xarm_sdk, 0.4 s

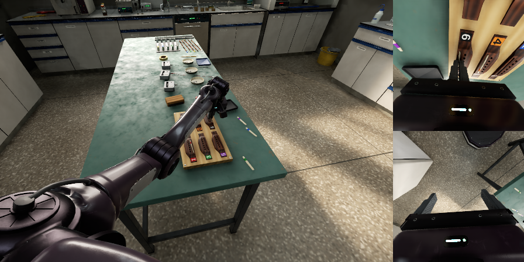R 435 -345 289, 0 0 -100, 0 100 0, 110. L 740 305 42, 25 24 -94, -69 73 0, 2. Camera 128 39 568, 63 36 -69, 49 -87 0
right.set_servo_cartesian([435.4, -344.7, 289.4, 180.0, -0.1, -180.0])
right.set_gripper_position(850)
left.set_servo_cartesian([740.0, 304.6, 41.7, -179.8, 20.3, -136.4])
left.set_gripper_position(14)

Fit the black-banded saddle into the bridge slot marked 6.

right.set_servo_cartesian([435.7, -345.5, 289.2, 180.0, -0.1, -180.0])
left.set_servo_cartesian([740.6, 303.9, 39.8, -179.6, 20.2, -136.4])
left.set_gripper_position(153)
